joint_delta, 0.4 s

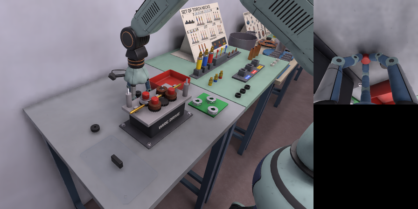R joints -5 44 84 -1 45 67, 562 55 18, 0 0 -100, 48 -87 0, 18, tips 0 -17 146, 15 9 145, -14 8 146. Torso joints 292. Base. Camera 68 484 467, 54 -60 -59, -73 -68 3

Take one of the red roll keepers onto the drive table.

R500499502499498500513t500492500i506504500m493504500 B500500500
